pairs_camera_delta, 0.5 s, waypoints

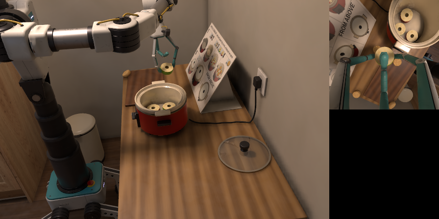R 0 -199 1349, 17 87 47, -99 16 5, 69, tips 0 -38 200, 34 22 201, 38 -22 122. Camera 807, -9 -81 -58

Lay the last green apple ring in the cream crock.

position x=-17 y=+34 z=-90 rotation rx=-5.2 ry=+25.8 rz=+24.1 grip=-15 thumb thumb_x=+0 thumb_y=+6 thumb_z=-1 index index_x=-7 index_y=-8 index_z=-1 middle middle_x=+0 middle_y=+1 middle_z=+0
